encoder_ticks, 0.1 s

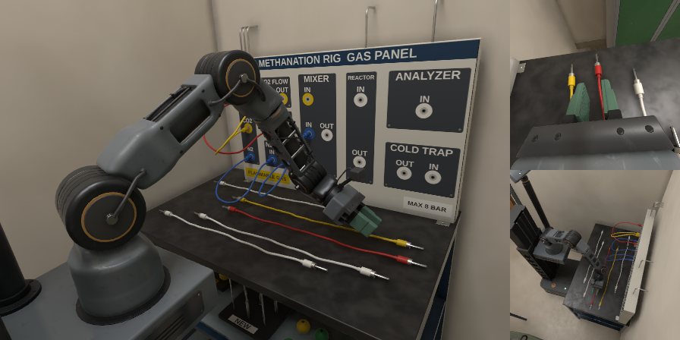R joints 16 52 96 97 -56 140, 514 -291 73, -3 -85 -53, -100 2 3, 22. Torso joints 512. Base. Camera -157 -483 485, 74 57 -35, 58 -81 -10
2230,2642,3139,3154,1411,3640,22,512,0,0,2048

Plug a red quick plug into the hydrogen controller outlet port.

2251,2665,3125,3151,1411,3676,22,512,0,0,2048
